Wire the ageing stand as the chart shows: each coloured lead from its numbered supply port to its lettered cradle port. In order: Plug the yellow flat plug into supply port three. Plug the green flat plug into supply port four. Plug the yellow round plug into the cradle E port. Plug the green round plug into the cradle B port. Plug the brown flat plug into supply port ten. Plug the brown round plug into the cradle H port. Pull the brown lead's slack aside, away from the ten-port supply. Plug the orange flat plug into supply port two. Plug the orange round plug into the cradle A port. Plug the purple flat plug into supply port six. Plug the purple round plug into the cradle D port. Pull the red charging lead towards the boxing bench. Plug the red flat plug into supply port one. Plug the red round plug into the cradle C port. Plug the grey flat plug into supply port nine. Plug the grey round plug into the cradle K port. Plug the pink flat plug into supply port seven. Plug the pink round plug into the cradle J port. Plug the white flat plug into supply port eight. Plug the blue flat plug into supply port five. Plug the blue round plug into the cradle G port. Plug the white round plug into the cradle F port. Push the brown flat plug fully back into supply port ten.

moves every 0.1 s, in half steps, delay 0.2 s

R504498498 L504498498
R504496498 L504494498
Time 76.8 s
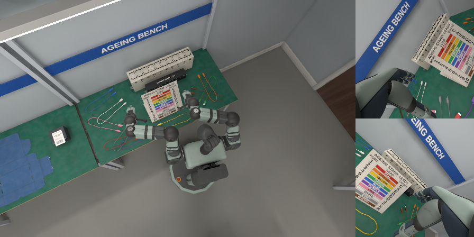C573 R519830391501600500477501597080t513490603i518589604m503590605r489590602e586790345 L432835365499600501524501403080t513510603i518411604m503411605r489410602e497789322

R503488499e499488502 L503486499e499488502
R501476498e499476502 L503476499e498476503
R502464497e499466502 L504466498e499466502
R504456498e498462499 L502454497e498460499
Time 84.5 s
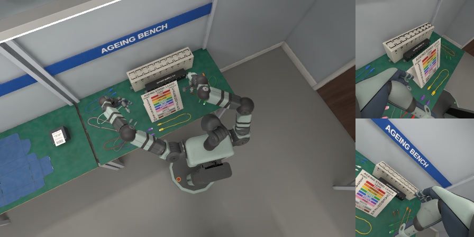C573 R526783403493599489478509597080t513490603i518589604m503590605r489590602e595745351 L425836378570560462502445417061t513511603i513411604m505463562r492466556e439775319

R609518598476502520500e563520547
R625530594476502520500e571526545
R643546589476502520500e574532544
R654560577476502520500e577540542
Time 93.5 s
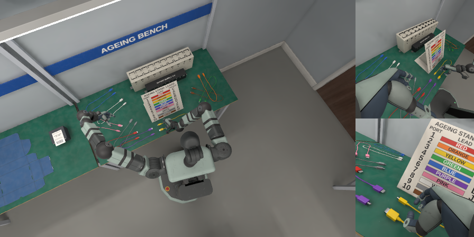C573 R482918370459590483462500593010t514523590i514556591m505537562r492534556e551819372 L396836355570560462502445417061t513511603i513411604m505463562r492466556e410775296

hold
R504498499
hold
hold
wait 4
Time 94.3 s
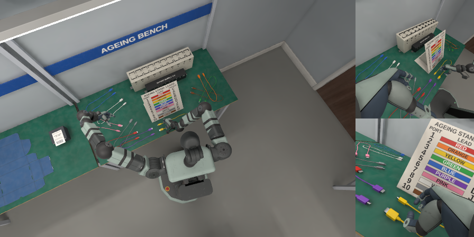C573 R482918370459590483462500593010t514523590i514556591m505537562r492534556e551819372 L396836355570560462502445417061t513511603i513411604m505463562r492466556e410775296

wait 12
R498514491
R493528486500498500500
R491538485
R491544485
R496538491
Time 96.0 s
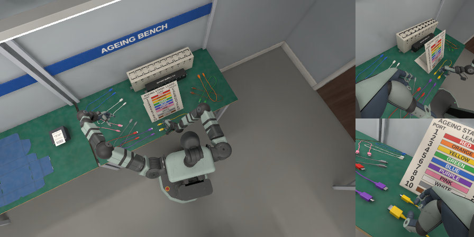C573 R480922368460590483461500592010t514523590i514556591m505537562r492534556e550822371 L396836355570560462502445417061t513511603i513411604m505463562r492466556e410775296

R499528496
R502514499
R503504497
hold
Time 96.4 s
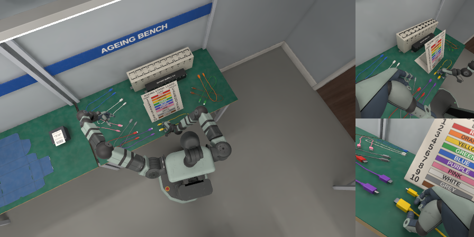C573 R479930366460590483461500592010t514523590i514556591m505537562r492534556e546829368 L396836355570560462502445417061t513511603i513411604m505463562r492466556e410775296

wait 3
R502500499
R502502499
R502502499
R502504499
Rt500500501
R502502499
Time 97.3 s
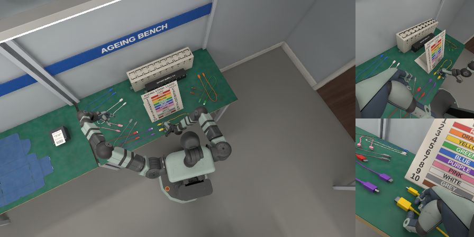C573 R479931366459590483461500592010t514523590i514556591m505537562r492534556e546830368 L396835355570560462502445417061t513511603i513411604m505463562r492466556e410775296

Ri500500501
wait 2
R500502498t500500501
R500502500t500501501i500498500
Rt500505500i500495500
hold
Ri501495500
Ri501495500
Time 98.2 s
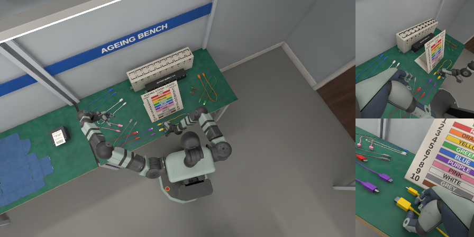C573 R479931366459590483461500592009t515524590i515554592m505537562r492534556e546830368 L396835354570560462502445417061t513511603i513411604m505463562r492466556e410775296

R500502498i501495500
Ri500495500
Rt499503501i500495500
hold
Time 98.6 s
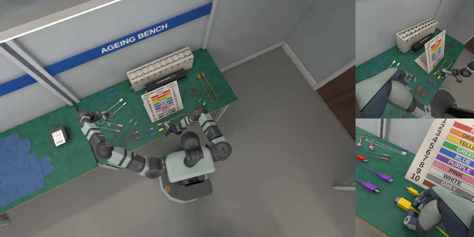C573 R479931366459590483461500592002t515527590i516548592m505537562r492534556e546830368 L396836355570560462502445417061t513511603i513411604m505463562r492466556e410775296

Rt500504500
Rt500502499i500497498r500500499
R502504500t501506497i502494496m500500497r500500498
Rt501510495i502490493r500500497
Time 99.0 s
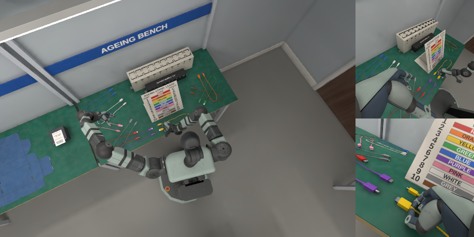C573 R479931366459590483461500592000t515529591i516544592m505537562r492534556e546830368 L396835354570560462502445417061t513511603i513411604m505463562r492466556e410775296

hold
Rm500500497r500500498
Rr500500498
Rm500500497r500500498
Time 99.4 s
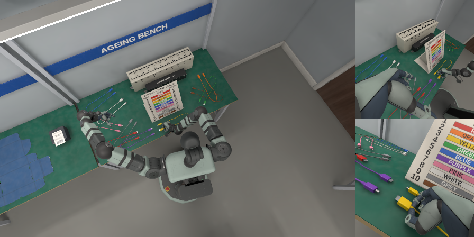C573 R479931366459590483461500592000t515529590i517543591m505537559r492534553e546830368 L396836354570560462502445417061t513511603i513411604m505463562r492466556e410775296

Rm500500497r500500498
hold
Rm500500498r500500498
hold
Rm500501498r500501498
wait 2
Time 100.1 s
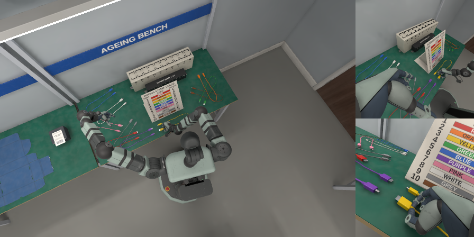C573 R479931366459590483461500592000t515529590i517543591m505538553r492534548e546830368 L396835354570560462502445417061t513511603i513411604m505463562r492466556e410775296

R502476500
R500446500r500501499
R498418500500500502500t501507497i501494497
R500398500498500501500t500504498i500496498
R502388500498500501500t500505498i499495498
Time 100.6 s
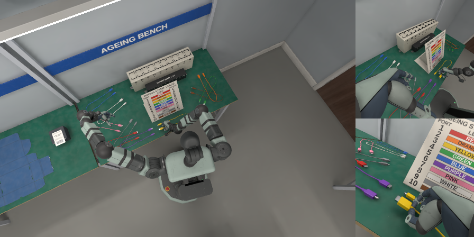C573 R479923366459590483461500592000t515530590i517543591m505538553r492535548e547825369 L396836355570560462502445417061t513511603i513411604m505463562r492466556e410775296

R502384500497500503500t501506498i498495497r500501500
R501384502495500503500t502507497i501493496
R503384503495500503500t502509496i502492495
R505384503495500503500i502491494e540416489
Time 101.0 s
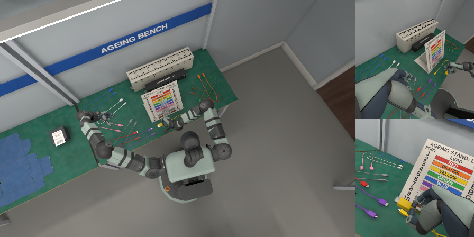C573 R478895367458588481462502592000t514530590i516543592m505538553r492536547e555802372 L396835355570560462502445417061t513511603i513411604m505463562r492466556e410775296

R507382504493502504500t501507497i501494496e545420484
R509384506490502506500i501493496e550426481
R511384507490500506500t501505498i501495497e555432477
R513384507490500506500e560440474
